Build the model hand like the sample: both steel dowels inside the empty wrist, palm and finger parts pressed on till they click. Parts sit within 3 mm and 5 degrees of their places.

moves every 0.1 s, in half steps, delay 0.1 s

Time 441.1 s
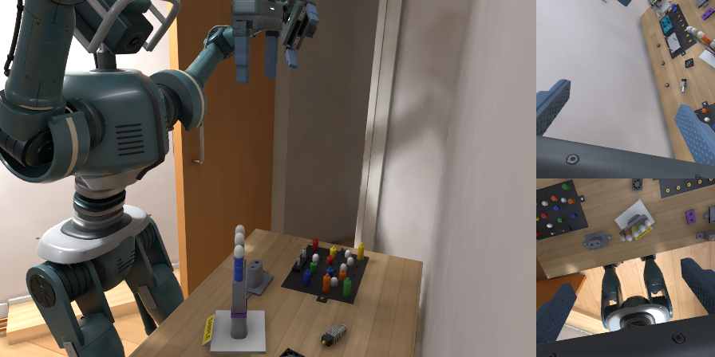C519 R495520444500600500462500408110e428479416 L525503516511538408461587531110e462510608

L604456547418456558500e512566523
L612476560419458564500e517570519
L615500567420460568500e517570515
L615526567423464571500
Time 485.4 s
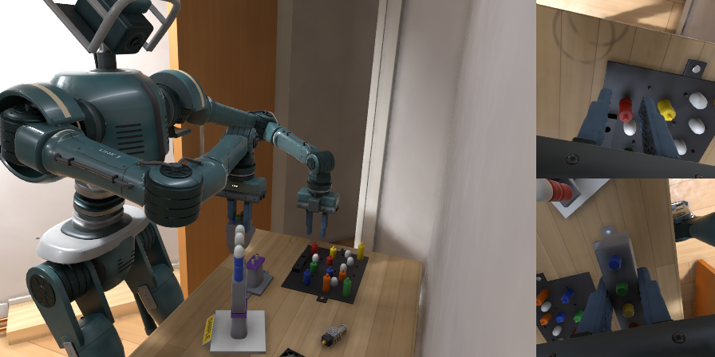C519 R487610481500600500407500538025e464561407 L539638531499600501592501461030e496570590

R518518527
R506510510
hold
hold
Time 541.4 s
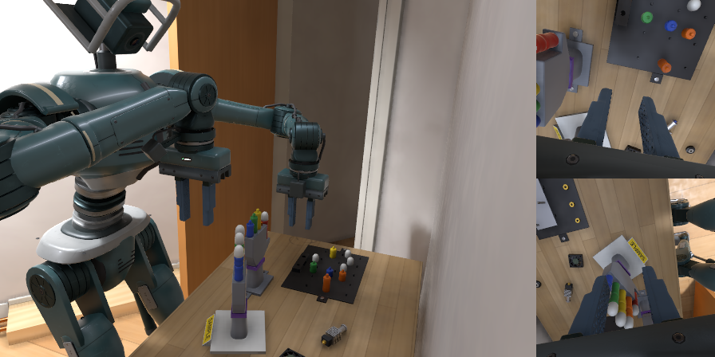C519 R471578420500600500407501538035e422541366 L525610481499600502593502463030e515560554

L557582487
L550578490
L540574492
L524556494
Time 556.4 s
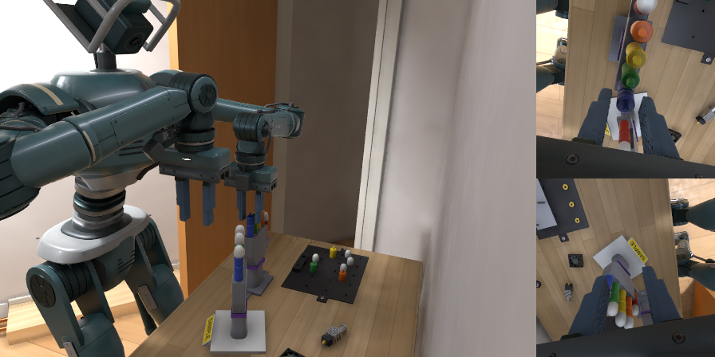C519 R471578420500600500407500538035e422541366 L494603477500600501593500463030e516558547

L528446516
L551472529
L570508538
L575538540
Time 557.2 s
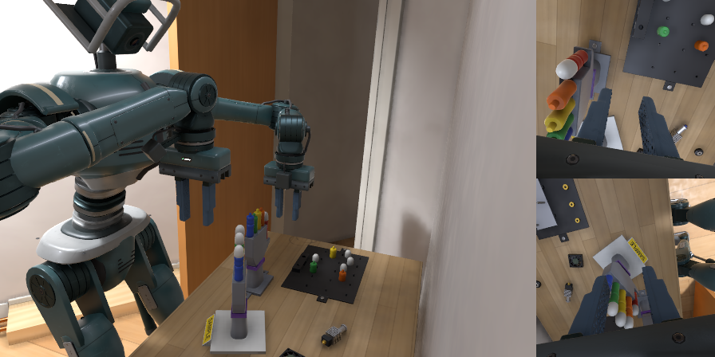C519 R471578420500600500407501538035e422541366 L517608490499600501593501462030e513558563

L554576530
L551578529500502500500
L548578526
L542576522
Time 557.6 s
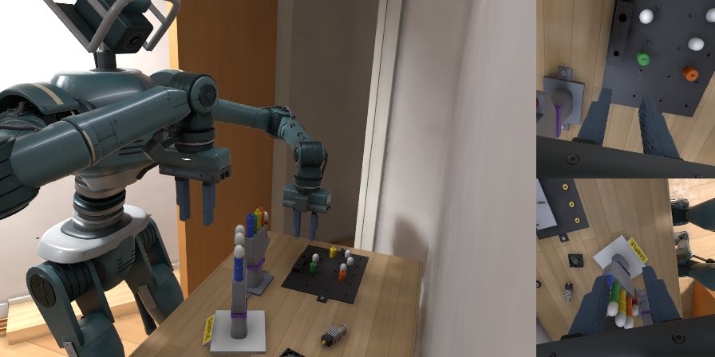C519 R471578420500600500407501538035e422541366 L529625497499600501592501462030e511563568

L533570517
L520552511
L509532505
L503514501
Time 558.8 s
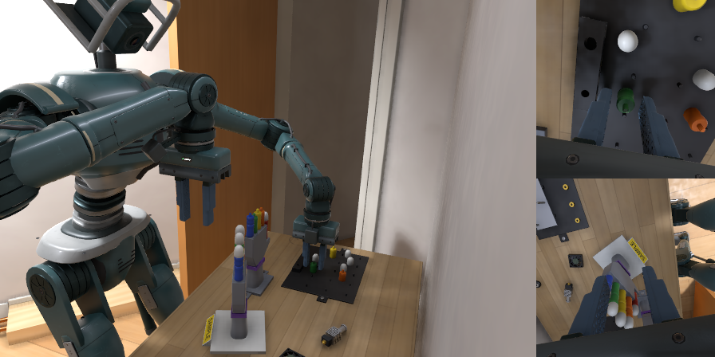C519 R471578420500600500407501538035e422541366 L535647500500600502592501462030e508572567

L500512500
hold
hold
L500500500500500500470
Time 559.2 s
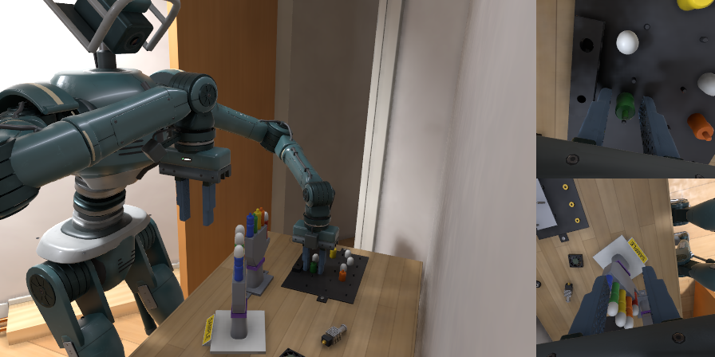C519 R471578420500600500407501538035e422541366 L535649500500600502592501461030e508573566

hold
hold
hold
hold
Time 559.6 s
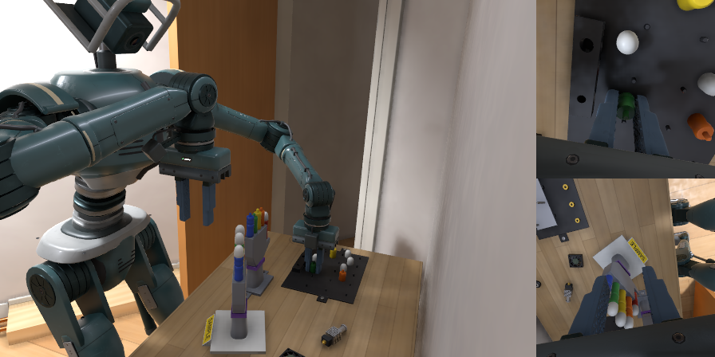C519 R471578420500600500407500538035e422541366 L535649500500600502592501461017e508573566

hold
L499486498
L498468494e507482501
L490446480e511474495
L479428465
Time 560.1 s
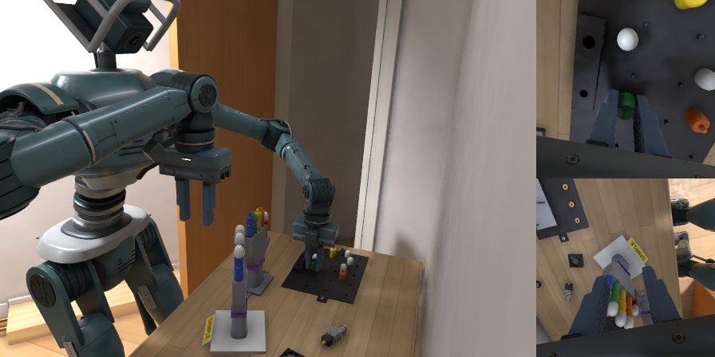C519 R471578420500600500407500538035e422541366 L534646500500600502592501462016e509572566

L469416452
L461416449
L457416449501498502500
L452416453
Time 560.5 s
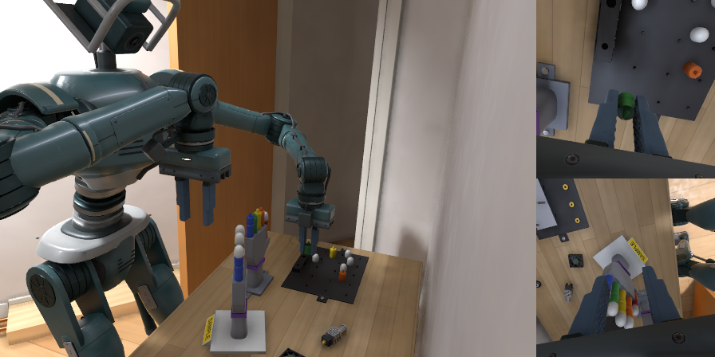C519 R471578420500600500407500538035e422541366 L528629490500600502592501462016e512566561

L444416460
L438420472e512466476
L430424484500498500500
L424428495
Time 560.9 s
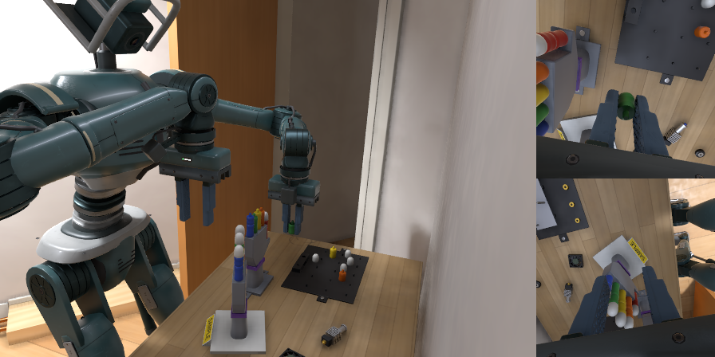C519 R471578420500600500407500538035e422541366 L516610481500600502593501462016e515560554

L422436505
L424452510
L446480510
L470504506
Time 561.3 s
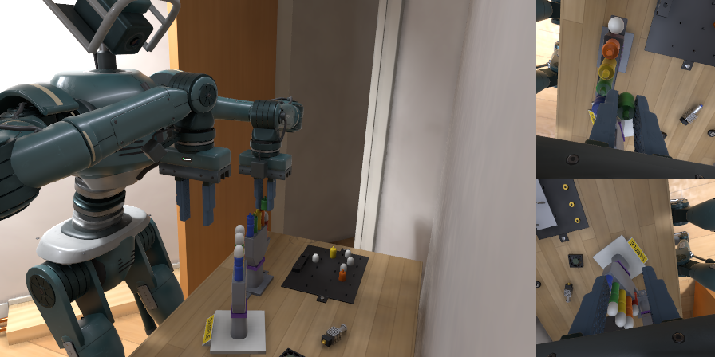C519 R471578420500600500407500538035e422541366 L499596481500600502593500463016e516554552

L486510504
hold
hold
hold
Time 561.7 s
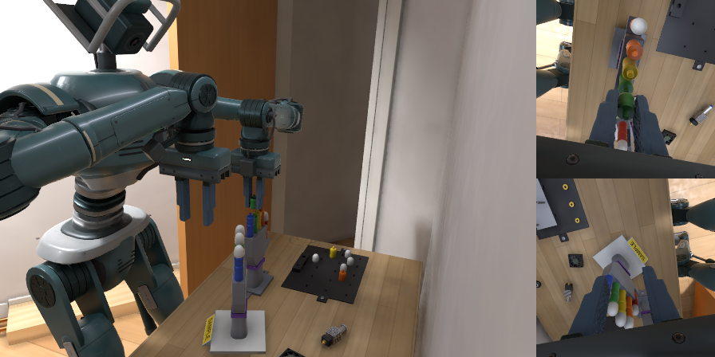C519 R471578420500600500407500538035e422541366 L495597482500600502593501463016e516555551

L502510499498500501500
L502520499
L500520500
L500518500
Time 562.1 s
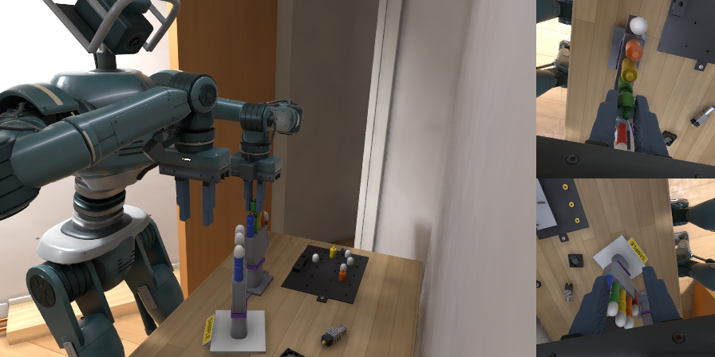C519 R471578420500600500407501538035e422541366 L496599482499600501593501463016e515556552

L500520500
L499522498
L500520500
L500526500
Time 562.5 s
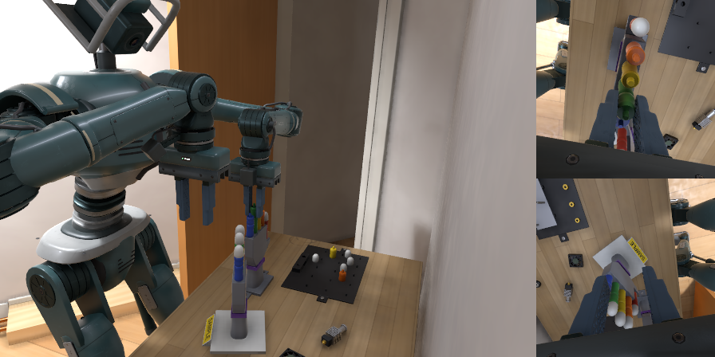C519 R470577420501600500407501538035e422541366 L495602482500600501593501463016e515558552

hold
hold
L500510500
L500498500
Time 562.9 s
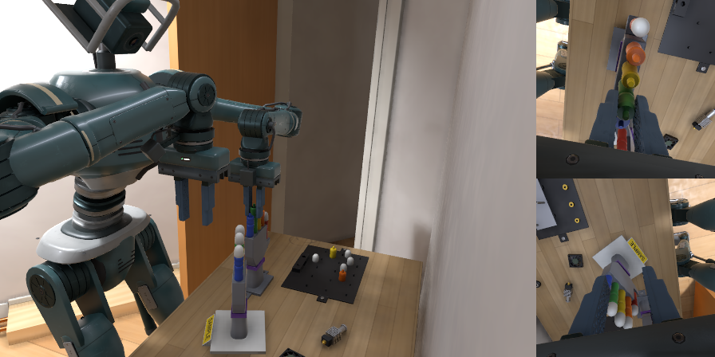C519 R470578420501600500407501538035e422541366 L495602482500600501593501463016e515558552

L500496500
hold
hold
hold
L499496498500500500513
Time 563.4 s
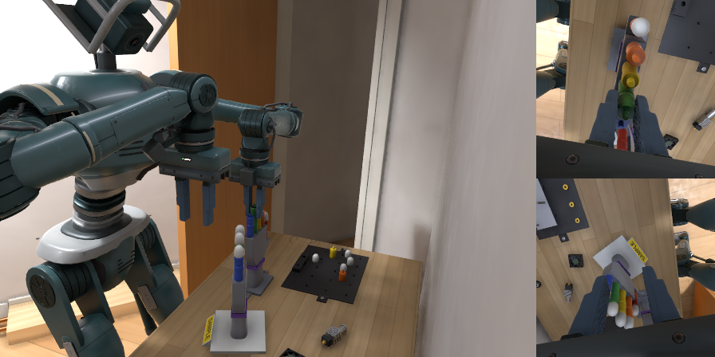C519 R471578420500600500407500538035e422541366 L495602482499600501593501463016e515558552

hold
L500496500
hold
L500498500
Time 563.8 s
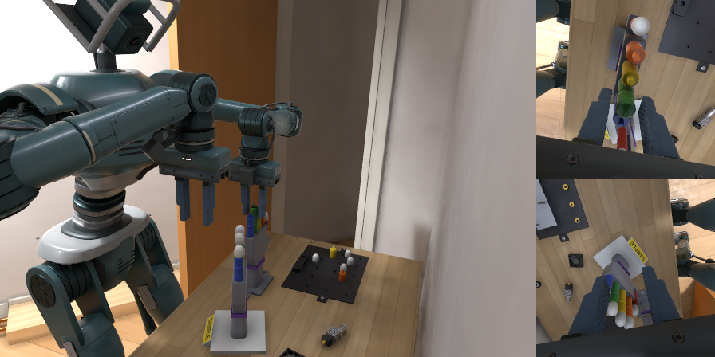C519 R471578420500600500407501538035e422541366 L495602482499600501593501463029e515558552

L500490500
L503478501
L511462515
L521456535
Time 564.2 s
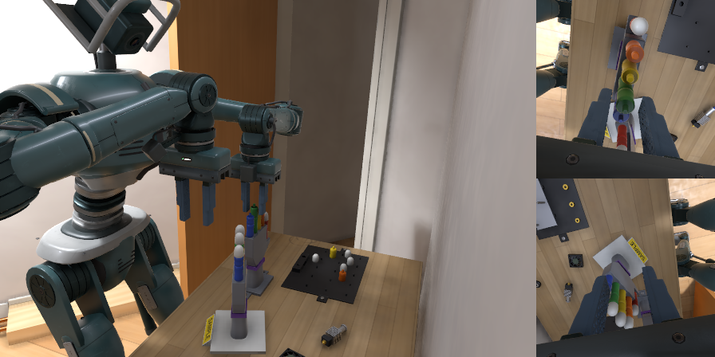C519 R471578420500600500407500538035e422541366 L496599482499600501593501463029e515557552

L535482557
L548518573e479500589
L555540575
L557548569
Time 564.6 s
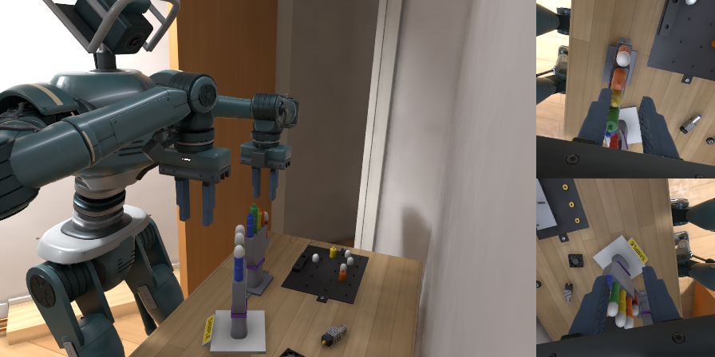C519 R471578420500600500407501538035e422541366 L503596493499600501593501463029e513554566

L561554563
L565556557500502500500
L568558549
L572560542
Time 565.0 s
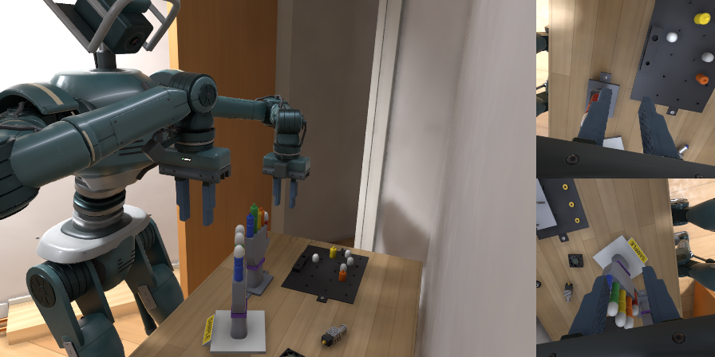C519 R471578420500600500407501538035e422541366 L516607508499600501593502463029e506557581

L575562534
L577564529
L578564521
L576564516
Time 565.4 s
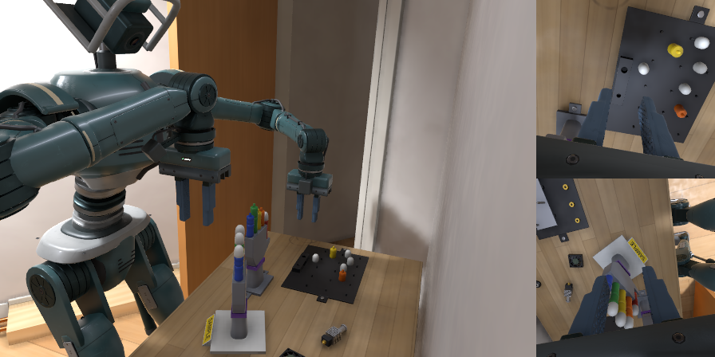C519 R471578420500600500407501538035e422541366 L532621516498600501593502462029e503561584

L570564512
L562560509
L541546505e510510476
L522528500
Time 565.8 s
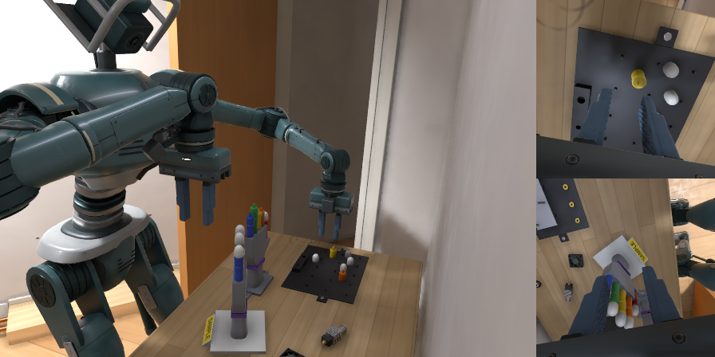C519 R471578420500600500407501538035e422541366 L548635520498600501593502462029e505566579

L510512498
hold
L499500498500502500500
hold
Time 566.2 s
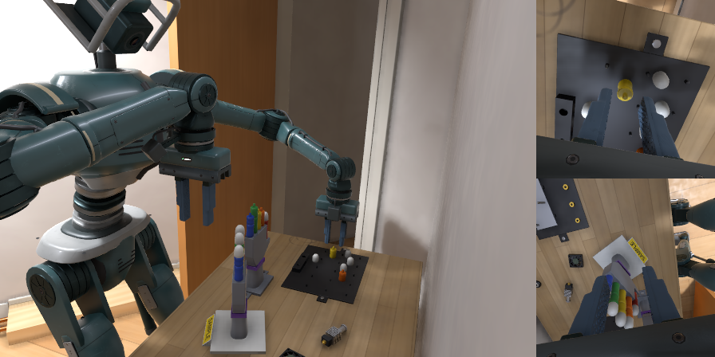C519 R471578420500600500407501538035e422541366 L551639521499600501593502462029e506567577

hold
L500510500
L500522500
L500534500502500499500
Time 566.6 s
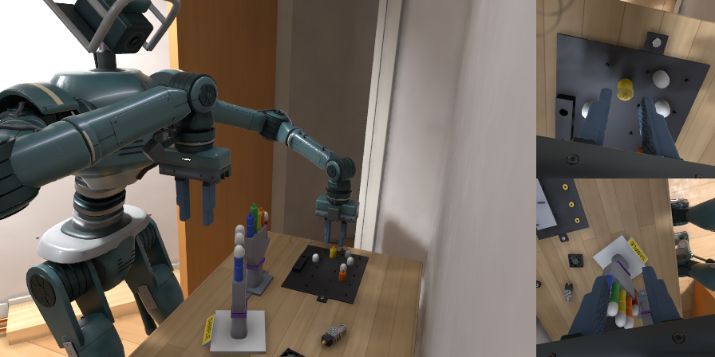C519 R471578420500600500407501538035e422541366 L550640521499600501592502462029e506567577

L500540500
L500536500
L499524498
L500512500
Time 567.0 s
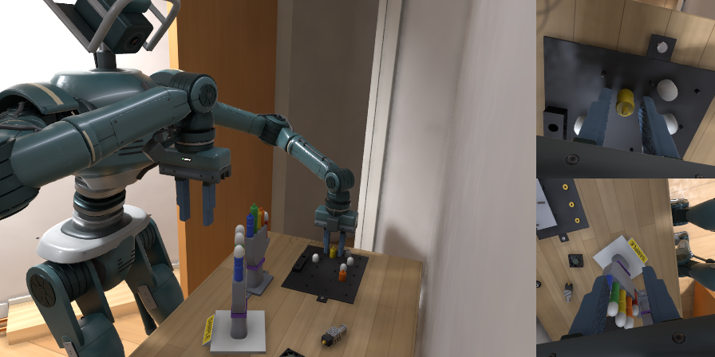C519 R471578420500600500407500538035e422541366 L550648521499600502592502461029e506570575

hold
hold
L500498500499498498470
hold
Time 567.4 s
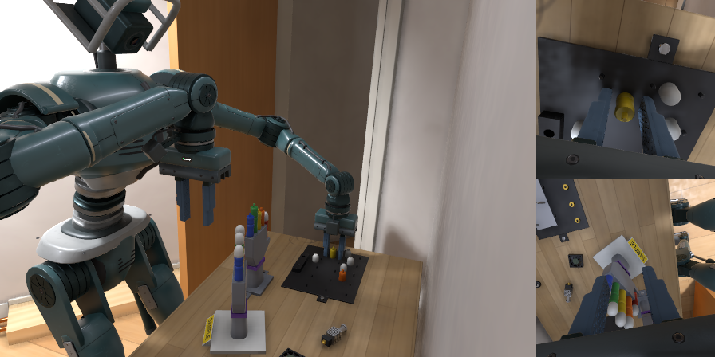C519 R471578420500600500407501538035e422541366 L550649521499600502592502461029e506571574

L500500500500500500500
hold
hold
hold
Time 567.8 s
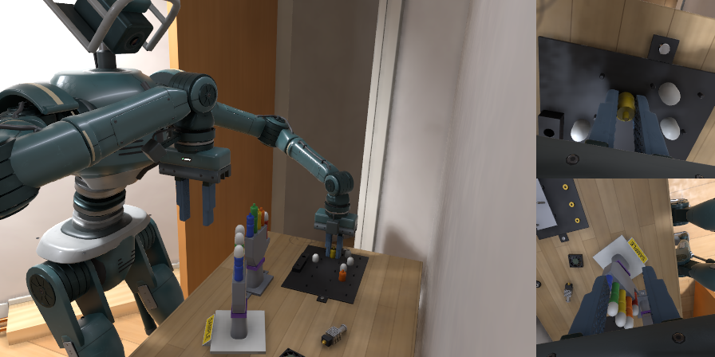C519 R471578420500600500407501538035e422541366 L550649521500600502593501462017e506571574

L499488498
L493470494
L477450486
L457436475
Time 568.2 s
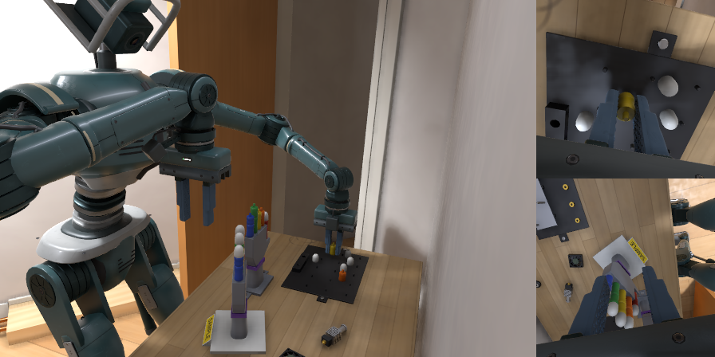C519 R471578420500600500407500538035e422541366 L549644520500600502592501462017e506570575

L445426467
L439426463
L434428462501498502500e507474501
L434428461
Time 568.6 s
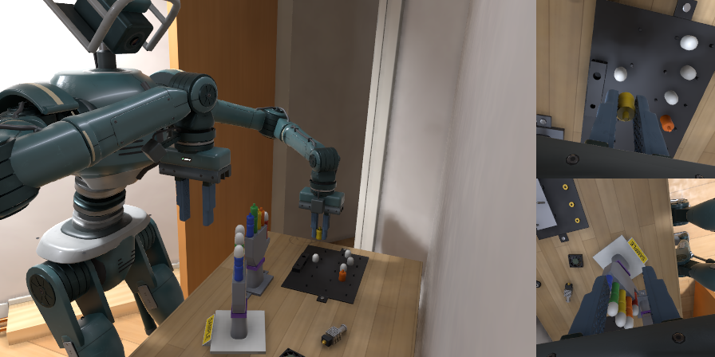C519 R471578420500600500407500538035e422541366 L537629512500600502593501462017e506565578

L434428461
L433430459
L430432458
L430434458
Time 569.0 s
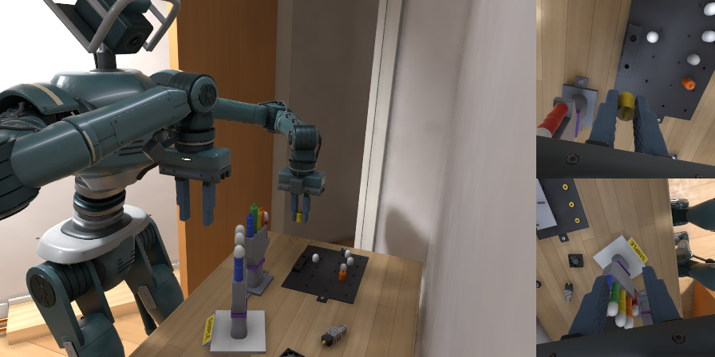C519 R471578420500600500407500538035e422541366 L522613502500600502593501463017e508560576

L430434456500498500500
L428438457
L428446458
L434460461e518470449
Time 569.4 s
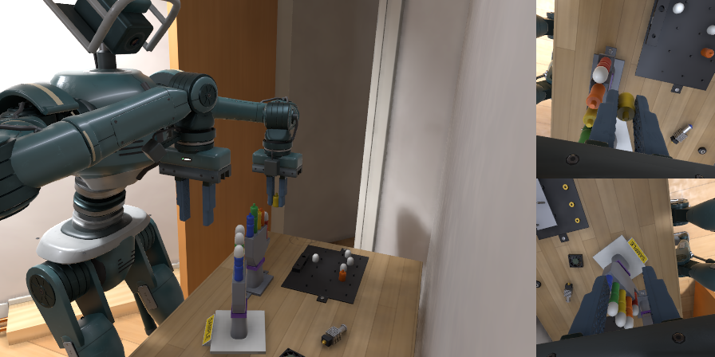C519 R471578420500600500407500538035e422541366 L507598492500600502593500464017e513557566

L451484471e512472467
L472504484e506484482
L489508494e502494495
hold
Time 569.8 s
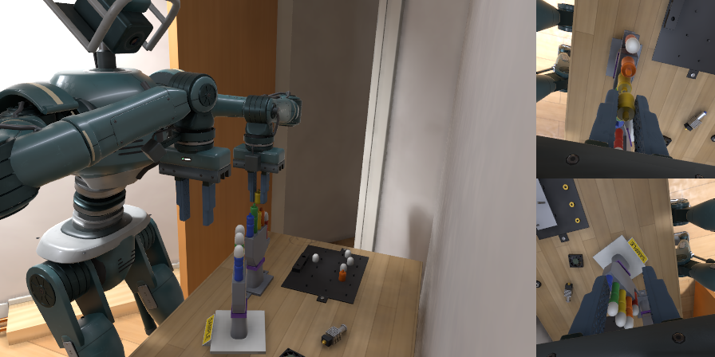C519 R471578420500600500407500538035e422541366 L497595487500600502593501464017e515552558

L500500500498500501500
hold
L500502500
L502510499
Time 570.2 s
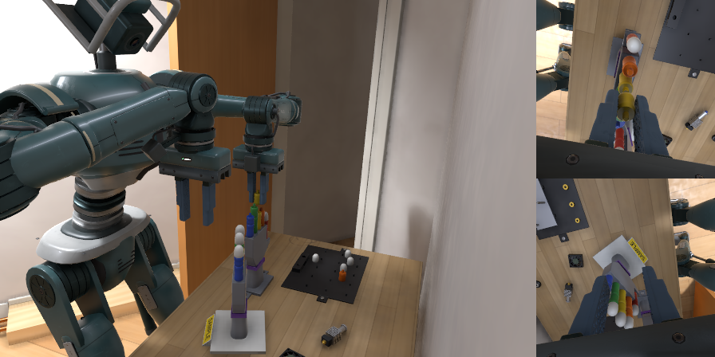C519 R471578420500600500407501538035e422541366 L497596487500600501593501464017e515552558

L502518499
L500520500
L500520500
L500518500
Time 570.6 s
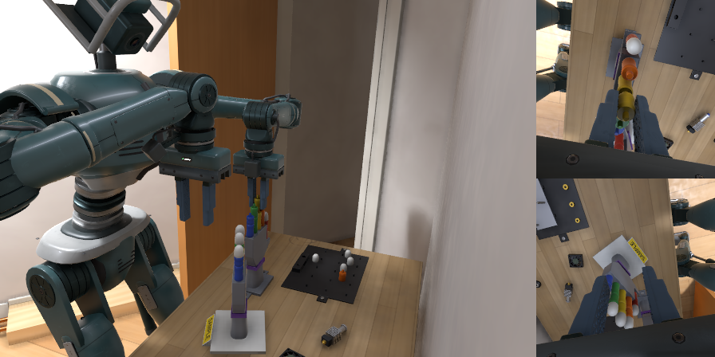C519 R471578420500600500407501538035e422541366 L497599487500600501593501464017e515553558

L500520500
L500522500
L500524500
L500526500
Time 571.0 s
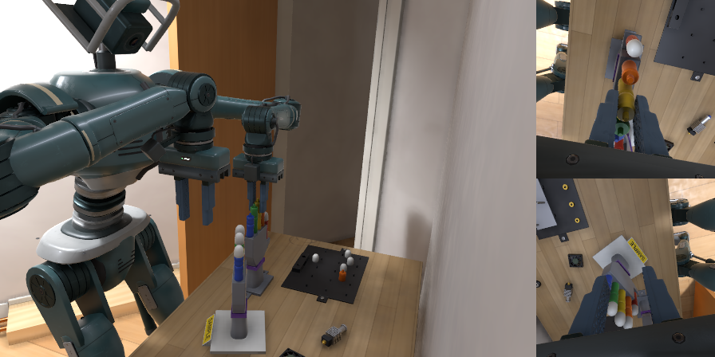C519 R470577420501600500407501538035e422541366 L497601487500600501593500464017e515555559

L500524500501500502500
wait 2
L500510500
L500498500
L500496500
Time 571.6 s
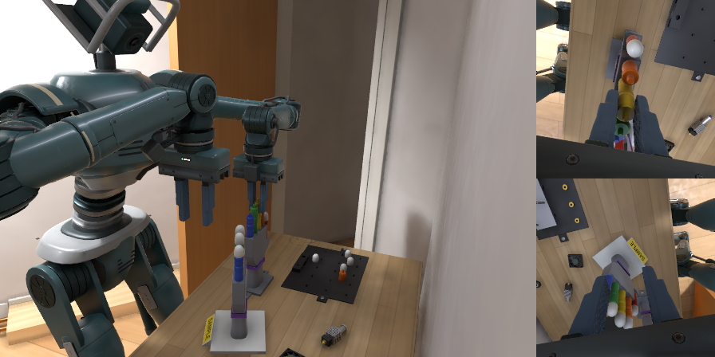C519 R471578420500600500407501538035e422541366 L497601487500600501593501464017e515555559

hold
hold
hold
L499496498500500500513
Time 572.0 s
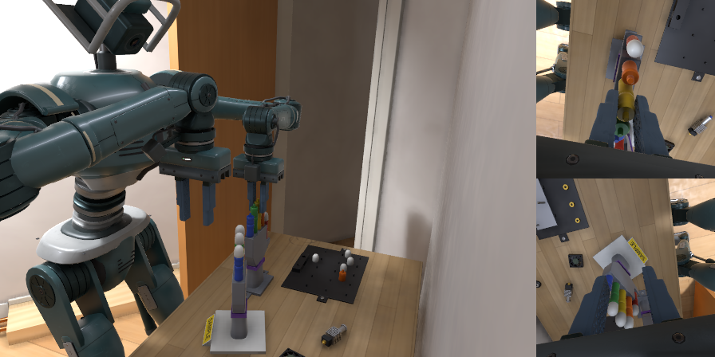C519 R471578420500600500407500538035e422541366 L497601487500600501593501464017e515555559

hold
L500498500
hold
L500498500
L500490500
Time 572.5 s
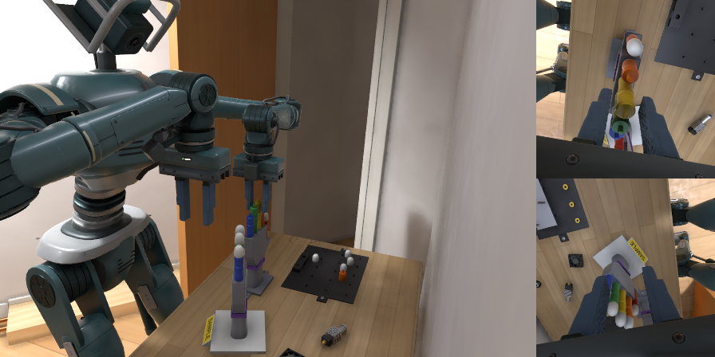C519 R471578420500600500407501538035e422541366 L497601487500600501593501464030e515555558

L502478499
L509456501
L522440502
L551458503
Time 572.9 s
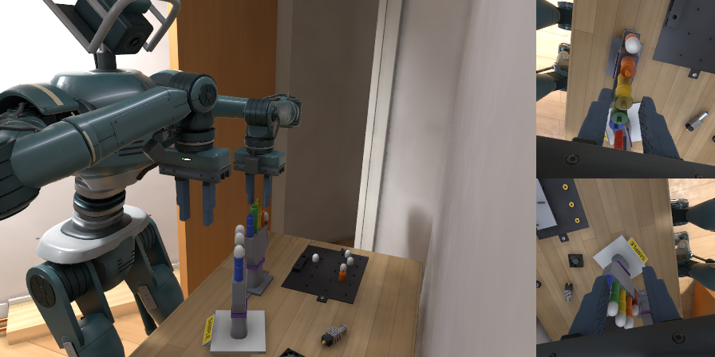C519 R471578420500600500407500538035e422541366 L498595487500600501593501464030e515552558

L578490504
L588524504500502500500
L584548504e496512512
L578560504
